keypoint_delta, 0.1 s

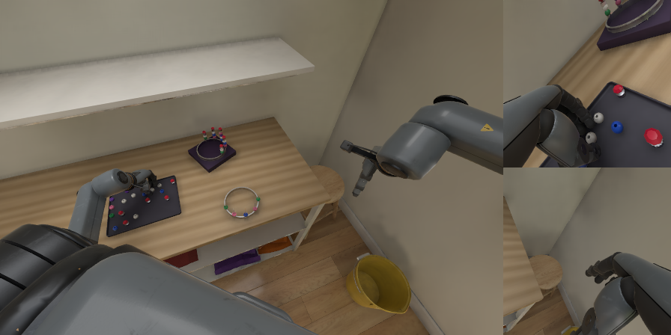R 306 426 309, 0 100 0, 61 0 79, 96, tips 17 -13 122, 29 106 123, 6 107 125, -18 107 121. L -423 696 445, -1 100 -1, 5 -1 -100, 23, tips 17 -27 123, 25 -66 125, 6 -66 125, -13 -40 66. Camera 1500, 0 78 63, 100 0 0

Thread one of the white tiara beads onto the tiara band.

R500500500 L499503500500500495500500504t500500500i500500500m500500500r500500500
